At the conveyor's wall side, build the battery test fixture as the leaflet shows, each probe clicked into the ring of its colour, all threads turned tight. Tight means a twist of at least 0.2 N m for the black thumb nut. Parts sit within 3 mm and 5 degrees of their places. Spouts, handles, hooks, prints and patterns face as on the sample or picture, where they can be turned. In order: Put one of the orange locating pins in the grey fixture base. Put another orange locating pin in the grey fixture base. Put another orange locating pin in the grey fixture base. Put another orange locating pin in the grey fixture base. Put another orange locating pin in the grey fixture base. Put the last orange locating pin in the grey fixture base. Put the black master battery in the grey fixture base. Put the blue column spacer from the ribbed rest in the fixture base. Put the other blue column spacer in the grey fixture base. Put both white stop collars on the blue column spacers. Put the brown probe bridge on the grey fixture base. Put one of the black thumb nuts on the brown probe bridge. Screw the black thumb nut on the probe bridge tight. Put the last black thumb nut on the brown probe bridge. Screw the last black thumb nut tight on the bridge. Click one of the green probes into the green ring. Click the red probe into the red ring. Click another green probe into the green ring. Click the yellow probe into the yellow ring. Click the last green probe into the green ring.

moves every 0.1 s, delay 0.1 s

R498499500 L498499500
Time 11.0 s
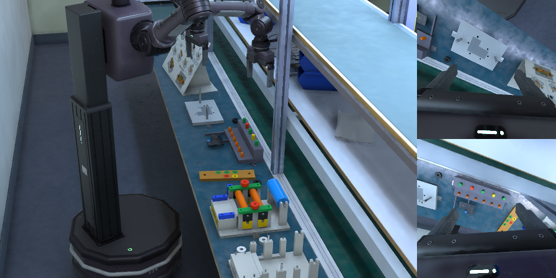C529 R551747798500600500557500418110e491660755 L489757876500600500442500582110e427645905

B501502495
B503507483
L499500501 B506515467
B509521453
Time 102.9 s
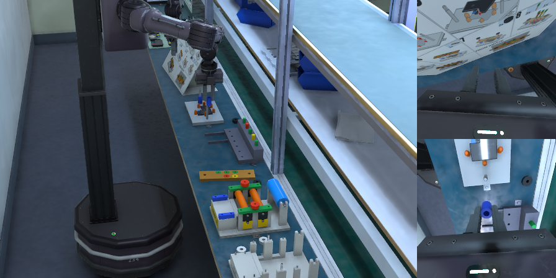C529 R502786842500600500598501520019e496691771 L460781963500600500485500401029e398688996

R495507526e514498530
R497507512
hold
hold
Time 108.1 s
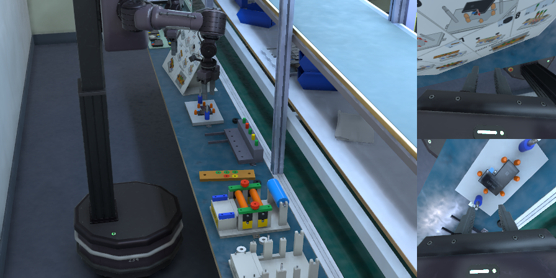C529 R502790858500600500549500587045e506687793 L460781963500600500485500401029e398688996

R501494508501466500500
R501493508500466500500
R501494508500467500500e502489513
R501495507500471500500e501488513
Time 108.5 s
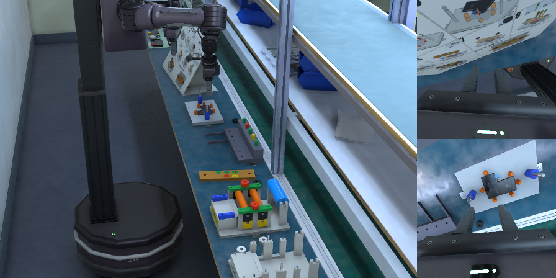C529 R502787862500600500499500600045e506683797 L460781963500600500485500401029e398688996

R500496504500483500500
L499499499
R499499498501499500500
hold
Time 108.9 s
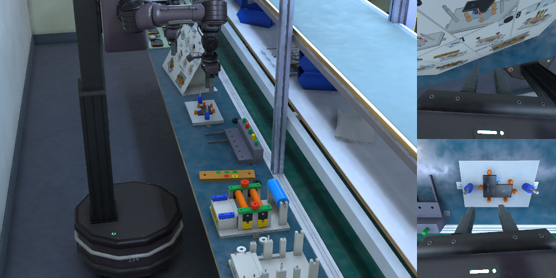C529 R503786865500600500472500596045e507680801 L460781963500600500485500401029e398689996

hold
hold
B500497500
B500493500
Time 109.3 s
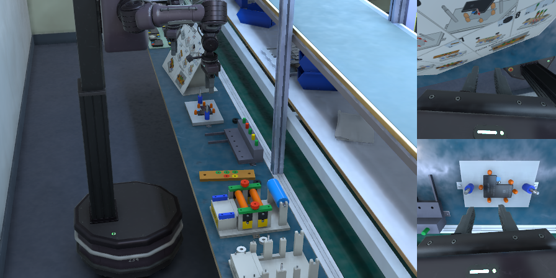C529 R503786864500600500471500596045e507680800 L460781963500600500485500401029e398689996

B500488500
B500482500
B500477500
B500472500
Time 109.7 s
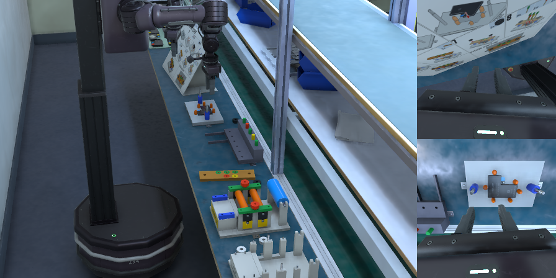C529 R504786860500600500471500596045e507680795 L461781958500600500485500401029e399689991

B500468500
B500464500
B500460500
B500456500
